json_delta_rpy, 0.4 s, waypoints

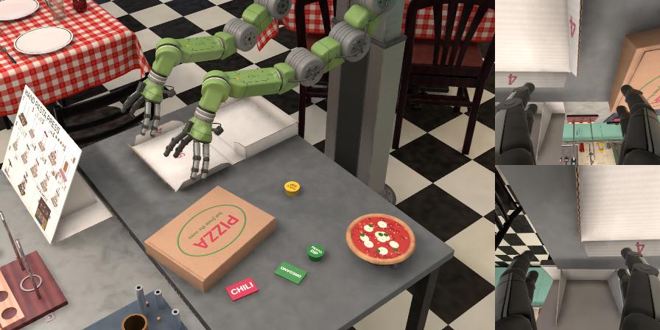R 773 -154 90, 54 -5 -84, 3 100 -4, 126, tips 18 -74 147, 18 74 146, -18 73 147, -18 -74 147. L 776 148 100, 54 5 -84, -2 100 4, 126, tips 19 74 147, 18 -73 147, -18 -74 147, -18 74 147. Base. Camera 1422 1414 1241, -44 -64 -63, -81 59 -3

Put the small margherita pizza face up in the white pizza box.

{"right": {"position": {"x": 0.2, "y": 1.1, "z": -0.1}, "thumb": {"thumb_x": 0.0, "thumb_y": 0.1, "thumb_z": 0.1}, "index": {"index_x": 0.0, "index_y": -0.1, "index_z": 0.1}, "middle": {"middle_x": 0.0, "middle_y": 0.3, "middle_z": -0.1}, "ring": {"ring_x": 0.0, "ring_y": 0.3, "ring_z": -0.1}}, "left": {"position": {"x": 0.3, "y": 1.1, "z": -0.4}, "thumb": {"thumb_x": 0.0, "thumb_y": -0.1, "thumb_z": 0.0}, "index": {"index_x": 0.0, "index_y": -0.4, "index_z": -0.1}, "middle": {"middle_x": 0.0, "middle_y": 0.3, "middle_z": 0.0}, "ring": {"ring_x": 0.0, "ring_y": 0.9, "ring_z": -0.4}}, "base": {"forward": 10.9, "left": 53.3, "turn_left": -0.1}}
